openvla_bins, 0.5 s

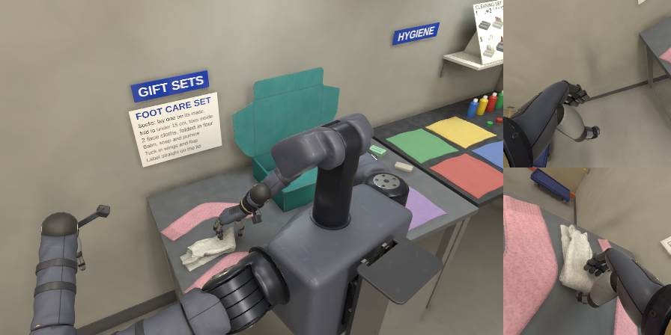R -82 255 1324, -6 82 58, -100 -3 -6, 45, tips 15 17 124, 21 77 125, 4 77 125, -12 78 122, -27 80 109. L -472 243 961, 3 81 58, 69 40 -60, 60, tips 15 -10 124, 21 -84 126, 4 -85 125, -13 -85 122, -28 -87 109. Base. Camera 1809, -3 -81 -58

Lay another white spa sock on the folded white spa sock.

128 138 134 128 125 127 120 128 128 128 128 128 128 128 128 128 128 128 128 128 128 128 128 128 128 128 128 128 160 128 128 128 128 128 128 128 128 128 128 128 128 128 128 128 128 128 128
